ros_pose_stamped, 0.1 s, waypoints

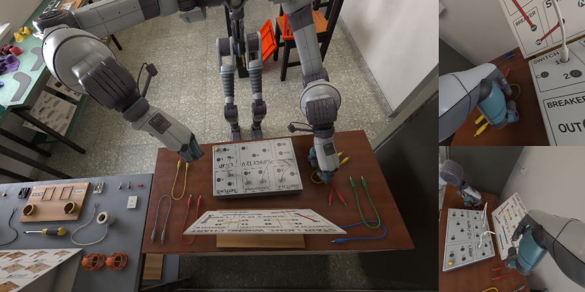R 762 -190 312, 1 0 -100, 64 76 1, 8, tips 24 38 133, 26 78 135, 8 54 93. L 733 242 14, -1 0 -100, -96 -29 1, 8, tips 24 -38 134, 27 -78 135, 9 -54 93. Base. Camera 1030 -27 799, -49 -12 -86, 3 99 -16
right_pose: {position: {x: 0.7618, y: -0.1897, z: 0.3124}, orientation: {x: 0.343, y: 0.939, z: 0.002, w: 0.002}}
right_gripper: {position: 0.0080}
right_thumb: {thumb_x: 0.0242, thumb_y: 0.0377, thumb_z: 0.1329}
right_index: {index_x: 0.0262, index_y: 0.0783, index_z: 0.1352}
right_middle: {middle_x: 0.0082, middle_y: 0.0539, middle_z: 0.0929}
left_pose: {position: {x: 0.7327, y: 0.2417, z: 0.0144}, orientation: {x: 0.802, y: -0.597, z: -0.005, w: 0.001}}
left_gripper: {position: 0.0078}
left_thumb: {thumb_x: 0.0243, thumb_y: -0.0378, thumb_z: 0.1335}
left_index: {index_x: 0.0267, index_y: -0.0780, index_z: 0.1348}
left_middle: {middle_x: 0.0089, middle_y: -0.0542, middle_z: 0.0926}
base: {forward: 0.0000, left: 0.0000, turn_left: 0.000}

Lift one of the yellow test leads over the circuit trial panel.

right_pose: {position: {x: 0.7614, y: -0.1900, z: 0.3126}, orientation: {x: 0.343, y: 0.939, z: 0.002, w: 0.002}}
right_gripper: {position: 0.0088}
right_thumb: {thumb_x: 0.0239, thumb_y: 0.0371, thumb_z: 0.1334}
right_index: {index_x: 0.0262, index_y: 0.0780, index_z: 0.1349}
right_middle: {middle_x: 0.0081, middle_y: 0.0540, middle_z: 0.0931}
left_pose: {position: {x: 0.7305, y: 0.2436, z: 0.0126}, orientation: {x: 0.813, y: -0.583, z: -0.001, w: -0.002}}
left_thumb: {thumb_x: 0.0237, thumb_y: -0.0375, thumb_z: 0.1333}
left_index: {index_x: 0.0272, index_y: -0.0777, index_z: 0.1348}
left_middle: {middle_x: 0.0089, middle_y: -0.0541, middle_z: 0.0919}
